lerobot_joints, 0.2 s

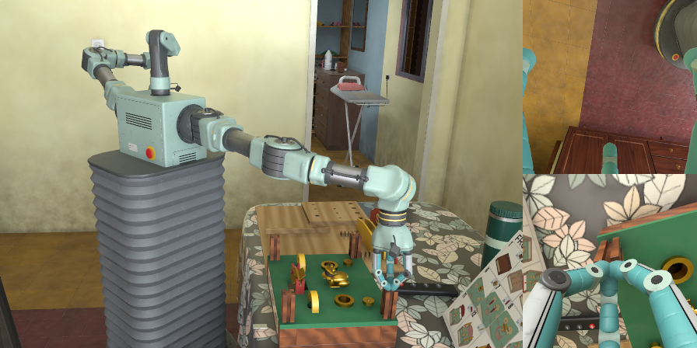R joints 96 106 -101 36 -122 98 -11, 24 -870 165, -5 -10 -99, -3 99 -10, 0, tips 0 -7 145, 4 3 146, -6 2 145. L joints -5 115 6 103 -97 102 -107, 360 502 338, 0 0 -100, 0 -100 0, 142, tips 0 82 147, 71 -41 147, -71 -41 147. Torso joints 368. Base. Camera -886 -1298 737, 70 65 -30, 68 -73 1
{"right_j1.pos": 96.3, "right_j2.pos": 106.0, "right_j3.pos": -100.6, "right_j4.pos": 35.7, "right_j5.pos": -121.6, "right_j6.pos": 97.8, "right_j7.pos": -11.1, "right_grip.pos": 0, "right_thumb_x.pos": 0.0, "right_thumb_y.pos": -6.6, "right_thumb_z.pos": 145.5, "right_index_x.pos": 4.4, "right_index_y.pos": 2.5, "right_index_z.pos": 145.8, "right_middle_x.pos": -5.7, "right_middle_y.pos": 2.2, "right_middle_z.pos": 145.5, "left_j1.pos": -4.9, "left_j2.pos": 115.5, "left_j3.pos": 5.6, "left_j4.pos": 103.2, "left_j5.pos": -96.8, "left_j6.pos": 101.9, "left_j7.pos": -107.2, "left_grip.pos": 100, "left_thumb_x.pos": 0.0, "left_thumb_y.pos": 82.0, "left_thumb_z.pos": 146.6, "left_index_x.pos": 71.1, "left_index_y.pos": -41.0, "left_index_z.pos": 146.5, "left_middle_x.pos": -71.1, "left_middle_y.pos": -41.0, "left_middle_z.pos": 146.5, "t1.pos": 368.3, "forward.pos": 0.0, "left.pos": 0.0, "turn_left.pos": 0.0}

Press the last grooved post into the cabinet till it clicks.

{"right_j1.pos": 96.6, "right_j2.pos": 106.0, "right_j3.pos": -101.1, "right_j4.pos": 35.6, "right_j5.pos": -121.4, "right_j6.pos": 97.4, "right_j7.pos": -10.9, "right_grip.pos": 23, "right_thumb_x.pos": 0.0, "right_thumb_y.pos": 17.0, "right_thumb_z.pos": 128.9, "right_index_x.pos": -25.4, "right_index_y.pos": -15.0, "right_index_z.pos": 119.1, "right_middle_x.pos": 23.3, "right_middle_y.pos": -13.6, "right_middle_z.pos": 119.8, "left_j1.pos": -5.0, "left_j2.pos": 115.5, "left_j3.pos": 5.7, "left_j4.pos": 103.2, "left_j5.pos": -96.8, "left_j6.pos": 101.9, "left_j7.pos": -107.1, "left_grip.pos": 100, "left_thumb_x.pos": 0.0, "left_thumb_y.pos": 82.0, "left_thumb_z.pos": 146.6, "left_index_x.pos": 71.1, "left_index_y.pos": -41.0, "left_index_z.pos": 146.5, "left_middle_x.pos": -71.1, "left_middle_y.pos": -41.0, "left_middle_z.pos": 146.5, "t1.pos": 368.3, "forward.pos": 0.0, "left.pos": 0.0, "turn_left.pos": 0.0}
